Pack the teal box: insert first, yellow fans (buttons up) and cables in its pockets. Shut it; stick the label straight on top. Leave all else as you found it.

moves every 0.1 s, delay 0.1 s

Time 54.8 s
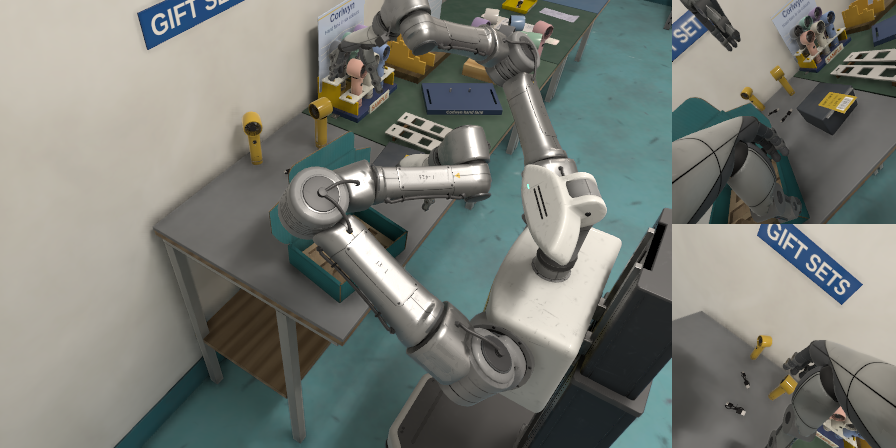C545 R515662531500600500417500556104t509490633i525612635m507613635r489613631e610655544 L549706480497600498571501430060t512487634i525412635m506412636r489411632e495650414

B480432499
B480430500
B480429500
B480430499
B480432499
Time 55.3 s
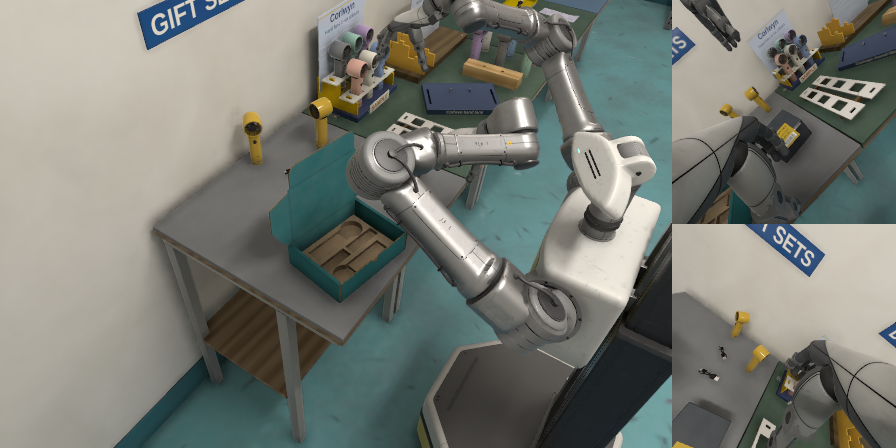C545 R548662559500600500417500556104t509490633i525612635m507613635r489613631e645655574 L582706507497600498571501430060t512487634i525412635m506412636r489411632e531650443

B480433500
B481436500
B482440499
B484444499
B485448500
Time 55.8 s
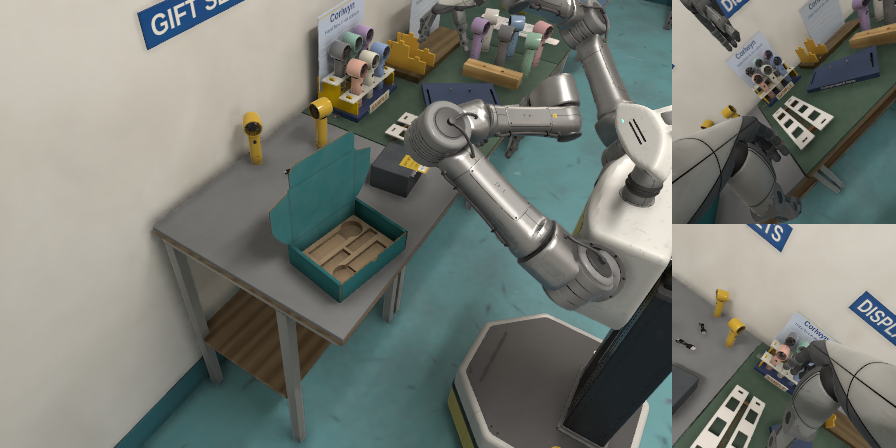C545 R574662579500600500418500557104t509490633i525612635m507613635r489613631e668654592 L607706528496600498571501430060t512487634i525412635m506412636r489411632e553650461

B487453500
B488460499
B490467499
B492473500
B495480500
